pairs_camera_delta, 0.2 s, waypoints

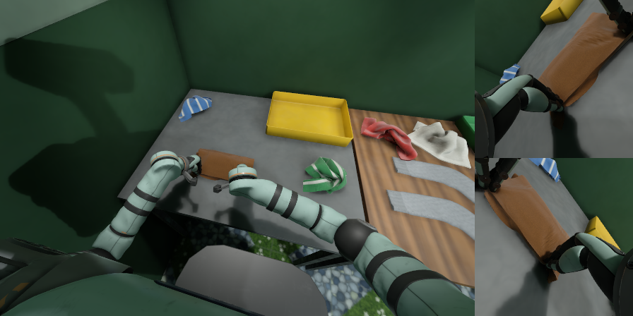R 15 87 658, 3 58 81, 8 -81 58, 0, tips 12 38 104, 18 41 105, 3 42 105. L -157 54 687, 3 58 81, -31 78 -54, 0, tips 13 -34 106, 19 -43 106, 4 -37 105. Base. Head 14 49. Camera 1381, -2 -58 -81

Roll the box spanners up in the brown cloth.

R: position x=+0 y=+0 z=+0 rotation rx=+0.0 ry=+0.0 rz=-0.1 grip=+6 thumb thumb_x=+1 thumb_y=-11 thumb_z=+0 index index_x=+0 index_y=+11 index_z=+1 middle middle_x=+1 middle_y=+11 middle_z=+0 | L: position x=+0 y=+0 z=+0 rotation rx=+0.1 ry=+0.0 rz=+0.0 grip=+4 thumb thumb_x=-1 thumb_y=+6 thumb_z=-2 index index_x=-1 index_y=-9 index_z=+0 middle middle_x=+0 middle_y=-15 middle_z=+1 | base forward=+0 left=+0 turn_left=+0.0 | head pan=-0.1 tilt=+0.0
